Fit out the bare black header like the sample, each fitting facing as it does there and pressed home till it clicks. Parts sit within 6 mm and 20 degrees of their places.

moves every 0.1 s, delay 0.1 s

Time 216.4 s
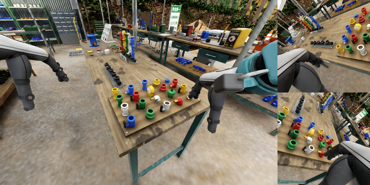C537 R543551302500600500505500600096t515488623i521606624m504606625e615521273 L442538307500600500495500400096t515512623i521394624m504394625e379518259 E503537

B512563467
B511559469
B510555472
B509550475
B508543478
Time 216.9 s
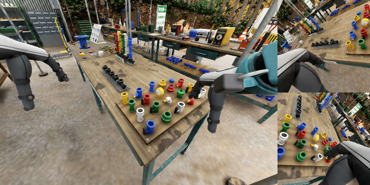C537 R543551302500600500505500600096t515488623i521606624m504606625e615521273 L442538307500600500495500400096t515512623i521394624m504394625e378518260 E503537

B507536481
B505528485
B503520490
B502512494
hold
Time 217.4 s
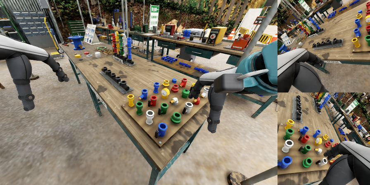C537 R543551302500600500505500600096t515488623i521606624m504606625e613521273 L442538307500600500495500400096t515512623i521394624m504394625e377518261 E503537

B501504498
B503508496
B506515492
B509521489
B511526486
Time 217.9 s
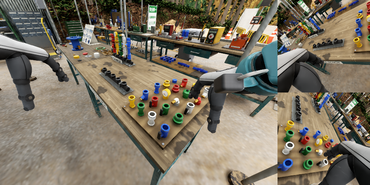C537 R543551302500600500505500600096t515488623i521606624m504606625e613521273 L442538307500600500495500400096t515512623i521394624m504394625e377518261 E503537

B513530484
B514535481
B516540479
B519544476
B521548474
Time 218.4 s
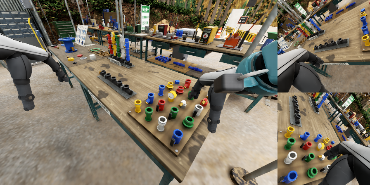C537 R543551302500600500505500600096t515488623i521606624m504606625e614521273 L442538307500600500495500400096t515512623i521394624m504394625e378518260 E503537

B522552472
B523555471
B525558469
B526560467
B527562466
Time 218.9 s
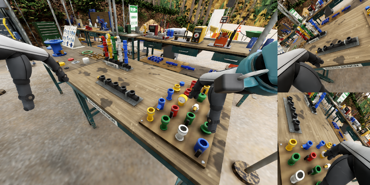C537 R543551302500600500505500600096t515488623i521606624m504606625e615521273 L442538307500600500495500400096t515512623i521394624m504394625e379518259 E503537

B528564466
B528565465
B529566464
B529566464
B529566464
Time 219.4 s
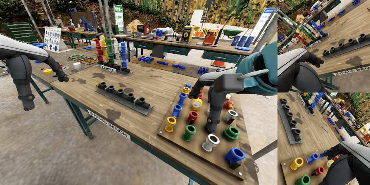C537 R543551302500600500505500600096t515488623i521606624m504606625e615521273 L442538307500600500495500400096t515512623i521394624m504394625e379518259 E503537

B528566465
B528565465
B528563466
B527561467
B525558468
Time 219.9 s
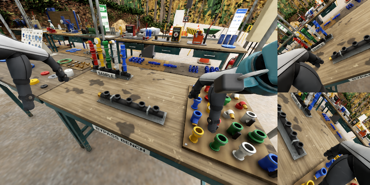C537 R543551302500600500505500600096t515488623i521606624m504606625e615521273 L442538307500600500495500400096t515512623i521394624m504394625e379518259 E503537

B524556470
B523553472
B521550473
B519546475
B517541478
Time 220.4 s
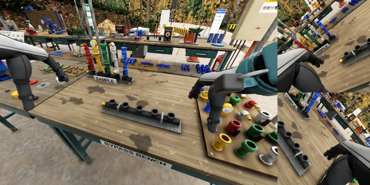C537 R543551302500600500505500600096t515488623i521606624m504606625e614521273 L442538307500600500495500400096t515512623i521394624m504394625e378518259 E503537

B516537480
B514532483
B511527485
B509522488
B507517491
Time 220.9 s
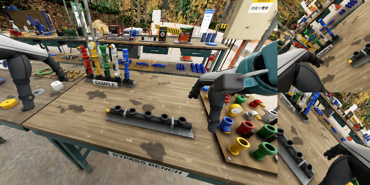C537 R543551302500600500505500600096t515488623i521606624m504606625e613521273 L442538307500600500495500400096t515512623i521394624m504394625e377518261 E503537

B504512494
B502506497
hold
hold
hold
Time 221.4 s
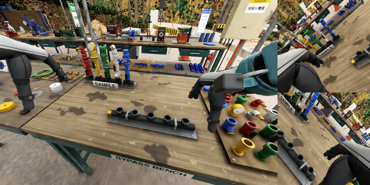C537 R543551302500600500505500600096t515488623i521606624m504606625e612521273 L442538307500600500495500400096t515512623i521394624m504394625e376518262 E503537

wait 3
R500501500 L500501500
Re501498498 Le499497498
hold
R500500500e501495496 Le499494496
Re501495496 Le498493495
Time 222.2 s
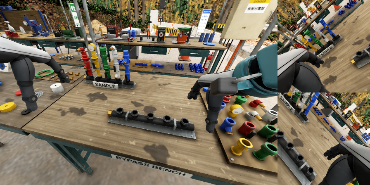C537 R543553303500600500505500600096t515488623i521606624m504606625e613522273 L442540308500600500495500400096t515512623i521394624m504394625e376519262 E503537

Re501493495 Le498491494
Re502493495 L500501500e498491495
Re502493495 Le498491495
Re501492494 Le498489494
Re501491494 Le498488493
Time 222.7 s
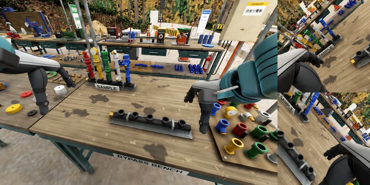C537 R543560307500600500505500600096t515488623i521606624m504606625e614526274 L442547312500600500495500400096t515512623i521394624m504394625e375521263 E503537

R500501500e501491494 Le498488493
Re501492494 Le499489495
Re501490493 Le499487494
Re501489493 Le499486494
Re500490494 Le499486494
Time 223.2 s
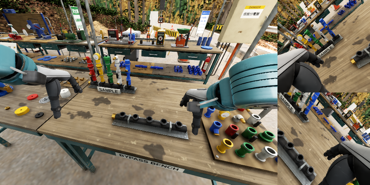C537 R543570312500600500505500600096t515488623i521606624m504606625e614531276 L443557317500600500495500400096t515512623i521394624m504394625e375525265 E503537

Re500491494 Le499487495
Re500489493 Le499486495
R500500499e500488493 Le499484495
Re500488493 Le500483495
Re499488494 Le500484496
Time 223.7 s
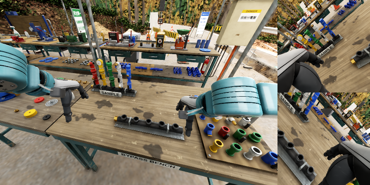C537 R543582317500600500505500600096t515488623i521606624m504606625e614537278 L443569322500600500495500400096t515512623i521394624m504394625e375529268 E503537

Re499488494 Le500485496
Re499488494 Le500484497
Re499487494 Le501483497
Re498487495 L500500499e501483497
Re498488495 Le501485498
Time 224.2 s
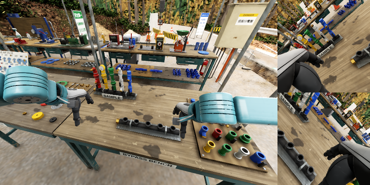C537 R544594322500600500505500600096t515488623i521606624m504606625e614543280 L443581327500600500495500400096t515512623i521394624m504394625e375533271 E503537

Re498488495 L500499500e502485499
R500499500e498488495 Le502485499
Re498490496 Le502487499
Re499491497 Le501489499
Re499493498 Le501491500
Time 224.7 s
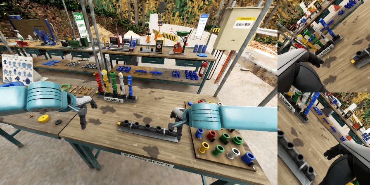C537 R544606327500600500505500600096t515488623i521606624m504606625e613548282 L443593331500600500495500400096t515512623i521394624m504394625e376536274 E503537

R500499500e499493498 Le501492500
Re499494498
hold
Re500497499 L500499500e501496500
hold
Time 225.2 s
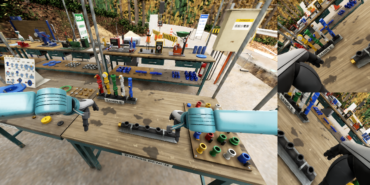C537 R544611328500600500505500600096t515488623i521606624m504606625e612550283 L443598333500600500495500400096t515512623i521394624m504394625e377538276 E503537

hold
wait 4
Ri501500500m501500500
Ri502500500
Ri502500500m502500500
hold
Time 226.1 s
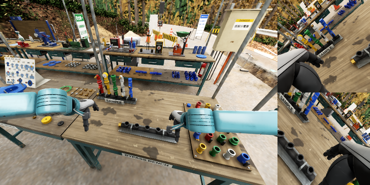C537 R544612328500600500505500600096t515488623i523605624m505606625e612550283 L443599333500600500495500400096t515512623i521394624m504394625e377538276 E503537

hold
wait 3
Re500511497
Re501525493
Re501533490
Re499535489
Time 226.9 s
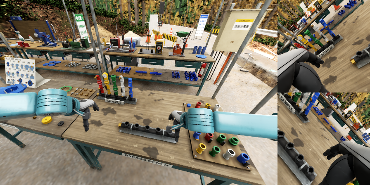C537 R544612328500600500505500600096t515488623i523606624m506606625e613555282 L443599333500600500495500400096t515512623i521394624m504394625e377538276 E503537

Re496536489
Re494536489
Re491535489
Re488535488
Re485536487
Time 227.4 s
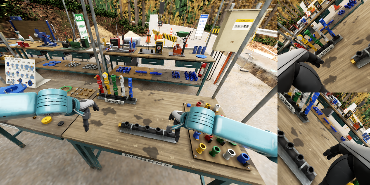C537 R544612328500600500505500600096t515488623i523606624m506606625e610574276 L443599333500600500495500400096t515512623i521394624m504394625e377538276 E503537

Re482536487
Re479535487
Re476534486
Re472533486
Re468531485
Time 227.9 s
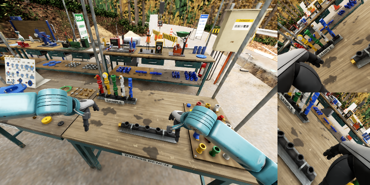C537 R544612328500600500505500600096t515488623i523606624m506606625e601592269 L443599333500600500495500400096t515512623i521394624m504394625e377538276 E503537

R500500500e467528486
Re478517491
hold
hold
R508496500500493500500t500501500i500495501m500498500 L487499500502501500500
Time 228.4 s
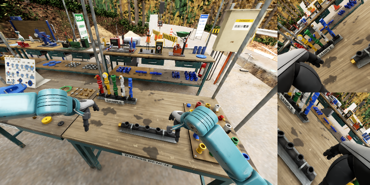C537 R544612328500600500505500600096t515488623i523606624m506606625e589604263 L443599333500600500495500400096t515512623i521394624m504394625e377538276 E503537

R516491499500486500500t500507501i500490501m500493500 L471499500504501500500
R520489498500483500500t500512501i501486501m500488500 L458499501506502499500
R518490498500484500500t500515501i501488500m500488500 L453499502508503499500
R511493500500490500500t500513500i500489500m500488500 L451499496509504499500
R504497500t500512500i500489500m500488500 L452498487510504499500
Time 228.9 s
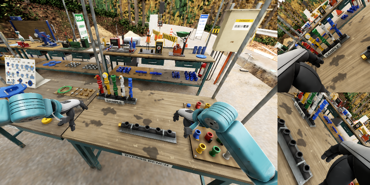C537 R552608328500600500481500598074t515502624i524589626m506593625e598600260 L425599334501600510492510401096t515512623i521394624m504394625e369541260 E503537

Rt500513500i500488500m500488500 L458498474510504499500
Rt500511500i500496500m500488500 L467499465509503499500
Rt500504500i500495500m500495500 L477499465506502500500e503509437
Rt500502500m500495500 L486499471504501500500e506508452
Rt500501500m500498500 L493500483502501500500
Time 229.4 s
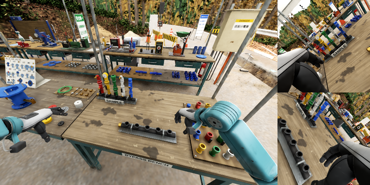C537 R552607328500600500480500598046t515516624i524577626m506578625e599599260 L408597320503597524486525404096t515512623i521394624m504394625e365546225 E503537

Rt501513498i499493499m500493498
Rt500501500i500499500m500499500
Rt500499500i500501500
hold
R500500500 E493500
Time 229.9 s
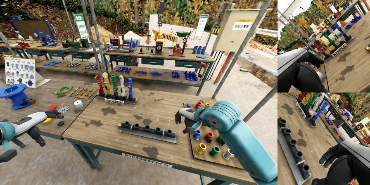C537 R552608328500600500480500598040t515519624i524574625m506575625e599599260 L407598317504597526485526404096t515512623i521394624m504394625e366547218 E503537

E476502
E459503
E456503
E469502
hold
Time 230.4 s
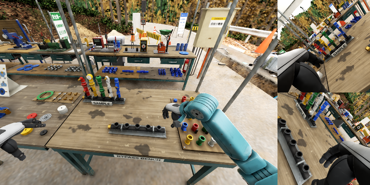C538 R537607335500600500465500594041t515519624i524575625m506575625e594599275 L395597301500597526500526403096t515512623i521394624m504394625e370547198 E494538

hold
hold
hold
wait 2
R511508499500498500500
R522516498500495500500
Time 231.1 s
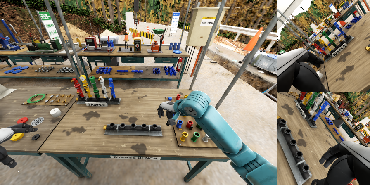C538 R533608336500600500462500592041t515519624i524575625m506575625e592599279 L392597298499597526504526403096t515512623i521394624m504394625e371547193 E492538

R532523497500491500500
R537526497500489500500
R539528497500487500500
R539529497500486500500
R539528497500486500500
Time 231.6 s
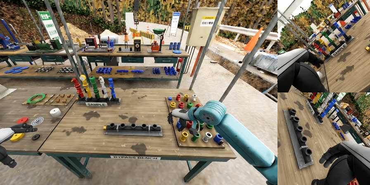C538 R551620335500600500445500584042t515519624i524575625m506575625e608595264 L392597298499597526504526403096t515512623i521394624m504394625e371547193 E492538

R537527497500488500500
R532523497501491500500
R525518498501494500500
R514510499500497499500
hold
